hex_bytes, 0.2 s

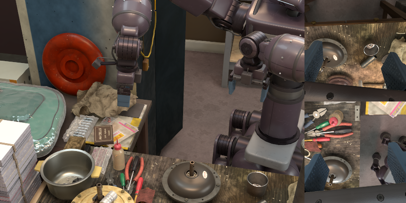R -101 797 1214, -10 99 4, 6 -4 100, 94. L 300 791 1203, 0 100 0, 89 0 -45, 94. Camera 1072, -1 56 83, 100 1 0

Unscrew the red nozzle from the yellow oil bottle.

80B7918B18017B88F6000800801800800800800000
